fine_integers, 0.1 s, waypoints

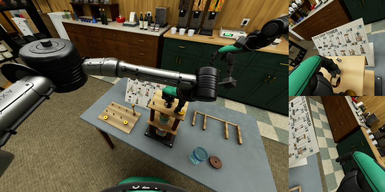R 558 -368 1120, 3 -12 -99, 95 32 -1, 95, tips 15 -9 124, 24 102 126, 6 102 126, -10 40 66, -21 39 60. L 387 -126 1045, -1 0 -100, -97 -23 1, 43, tips 11 -17 124, 23 -74 125, 6 -74 125, -10 -40 66, -21 -39 59. Base. Head 0 43. Camera 102 1 1390, 70 0 -72, 0 -100 0
55802,-36807,111998,17755,24731,-1224,9549,1474,-856,12410,2412,10181,12564,640,10205,12559,-963,3987,6565,-2105,3926,5986,38731,-12585,104474,24577,-19500,-57,4252,1051,-1669,12421,2344,-7431,12521,595,-7411,12487,-1009,-3997,6607,-2143,-3897,5928,0,0,0,15,7516

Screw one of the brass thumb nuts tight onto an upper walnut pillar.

55803,-36831,111963,17709,24831,-1073,9470,1490,-741,12462,2415,10150,12504,595,10124,12558,-967,4067,6490,-2085,3928,6002,39136,-14983,104528,24583,-19604,-139,3871,1651,-2114,12411,2438,-7468,12517,598,-7427,12492,-1016,-3995,6585,-2088,-3819,5874,41,-24,-5,-14,7499
